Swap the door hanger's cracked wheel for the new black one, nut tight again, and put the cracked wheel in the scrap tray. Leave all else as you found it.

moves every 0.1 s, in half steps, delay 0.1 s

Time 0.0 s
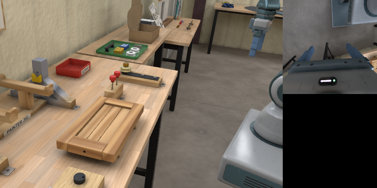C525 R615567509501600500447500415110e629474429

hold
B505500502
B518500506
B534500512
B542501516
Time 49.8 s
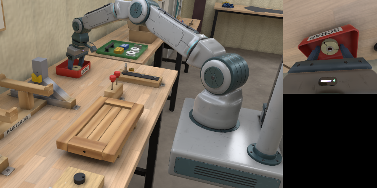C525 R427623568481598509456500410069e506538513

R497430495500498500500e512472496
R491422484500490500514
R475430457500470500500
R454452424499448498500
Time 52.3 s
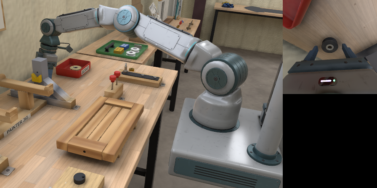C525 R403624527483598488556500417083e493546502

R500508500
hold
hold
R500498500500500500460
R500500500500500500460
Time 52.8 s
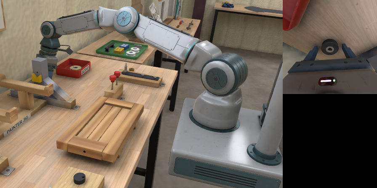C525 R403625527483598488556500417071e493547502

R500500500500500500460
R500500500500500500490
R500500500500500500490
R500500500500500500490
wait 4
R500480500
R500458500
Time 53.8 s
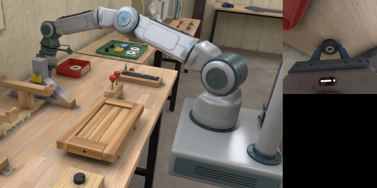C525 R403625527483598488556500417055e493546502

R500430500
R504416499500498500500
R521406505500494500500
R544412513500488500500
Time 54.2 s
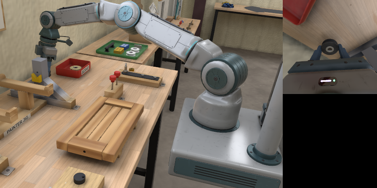C525 R404608527483598488557500418055e495538501

R573440527500482500500
R593472535499480498500e577432544
R605492539499478498500
R608498539499476498500
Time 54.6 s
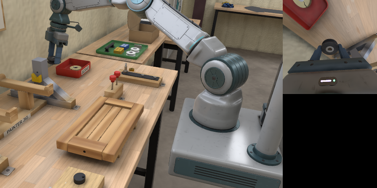C525 R421600534485598486568500427055e510523509

R607500538500476500500
R607500538500478500500
R607500538499478498500
R607500538499478498500
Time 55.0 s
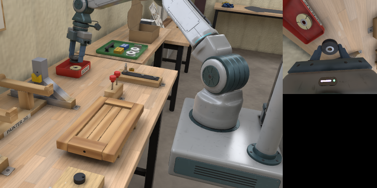C525 R440600540486598484578501437055e527514515

R605500539499478498500
R606500540500476500500
R606500540500476500500
R605500539500478500500
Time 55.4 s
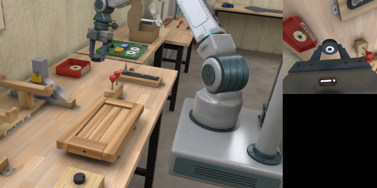C525 R462600549489598482587500451055e541509518

R600500535499478498500
R593502532499478498500e560494512
R576504528499478498500e550500512
R558508520500478500500
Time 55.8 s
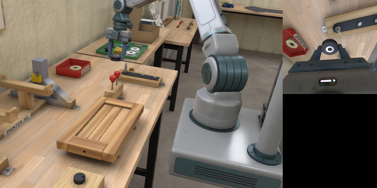C525 R483600556493598480594500467055e554508521

R536514514502480499500
R523516508502486499500
R510512503500492500500
hold
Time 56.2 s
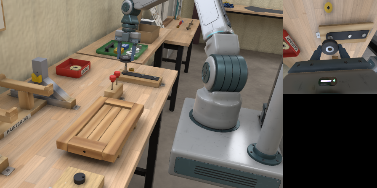C525 R489603559495598480597500477055e556509522

hold
hold
R500508500
R502516499
R502524499
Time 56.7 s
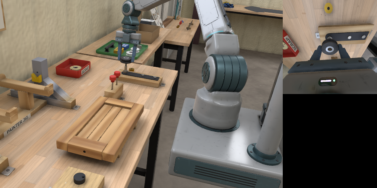C525 R489605558495598480597500478055e556509523

R500526500
R500524500
R500522500
R500522500
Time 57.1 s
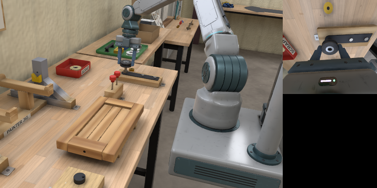C525 R489609558495598480597500478055e556511524

R500524500
R500522500
R500516500
hold
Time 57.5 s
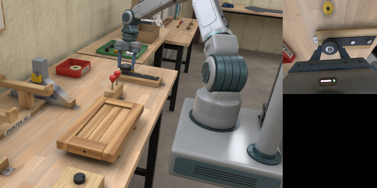C525 R489614558495598480597500478055e555513525

hold
R500504500499500498511
hold
hold
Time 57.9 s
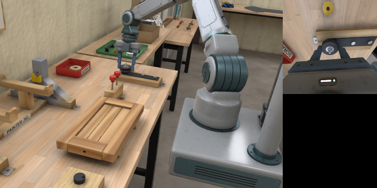C525 R489614558495598479597500478066e555514526

hold
R500488500
R500470500
R503450508504492499500
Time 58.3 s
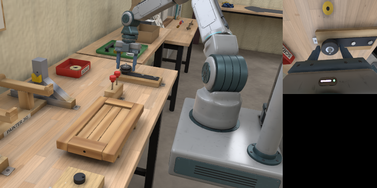C525 R489612558496598479597500478066e555513525

R508438521509478499500
R514448544512468499500
R520472571512466499500
R525496585512466499500
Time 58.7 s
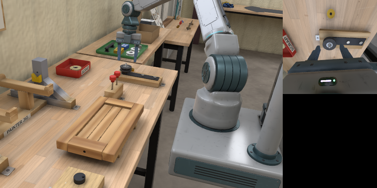C525 R491602565499599485600500493066e556511524

R525510588512464499500
R520524571513464501480
R513536550514466502500
R507540527514468502500
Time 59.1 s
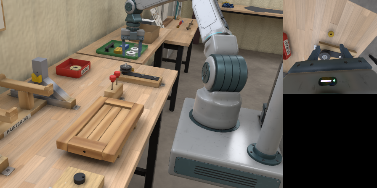C525 R496606582501600494598500521046e556518528

R502534510511474502500
R501524502507482503500
R500512500503492500500
hold
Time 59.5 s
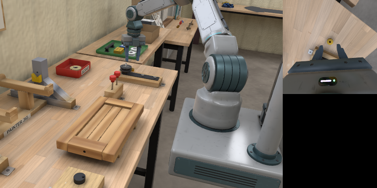C525 R496612583500600500594500534046e557519529

hold
hold
R500512500e505510507
R500526500
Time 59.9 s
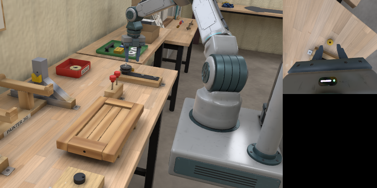C525 R496612583500600500594500534046e557519529

R500542500
R499548498
R499544498
R500534500
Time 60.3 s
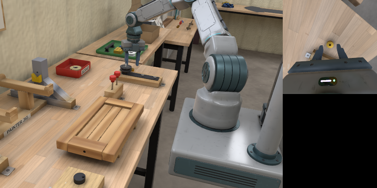C525 R496620583500600500594500534046e556524532

R500522503
R500514500
R500506500
R500502500
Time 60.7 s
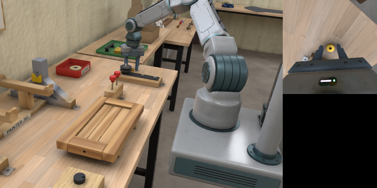C525 R496625583500600500594500534046e556525533

hold
R500500500500498500460
R500498500500500500460
R500498500500500500475
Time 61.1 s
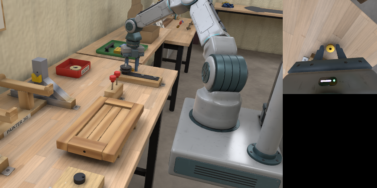C525 R496625583500600500594500535025e556525533

hold
R500500500
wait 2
R500482500
R500462500500496500500
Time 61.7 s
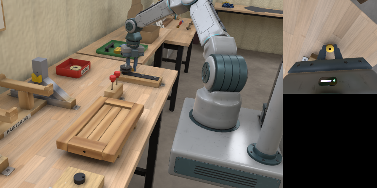C525 R496624583500600500594500535025e556525533

R500440500500490500500
R500428497500484500500
R498416490500482500500
R493414473500480500500
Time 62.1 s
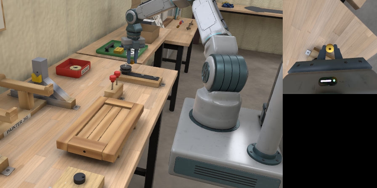C525 R496610583500600500590500544025e558518529

R485438447500480500500
R479466424500480500500
R477490418497480500500e507468475
R478498423497480500500e505476482
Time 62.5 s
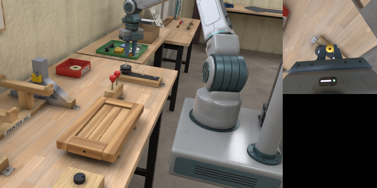C525 R492601569500600500583500556025e559509523

R484508438500480500500e504486488
R488512455500480500500e500490493
R493514476500484500500
R498512490498488501500
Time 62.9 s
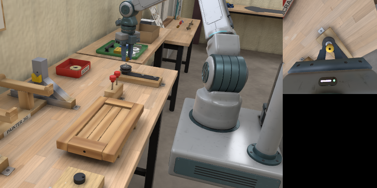C525 R489603560500600500575500567025e560507521

R499510496
R499504498500498500500
hold
hold
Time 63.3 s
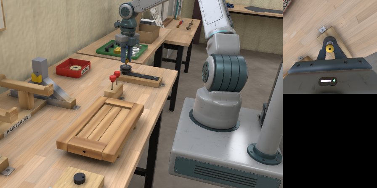C525 R489604559500600500573500569025e560507522

R501502502
R500506500
R500510500
R500512500
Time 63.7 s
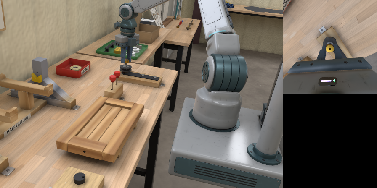C525 R489606559500600500573500569025e559508522

R502514499
R500514500
R500510500
hold
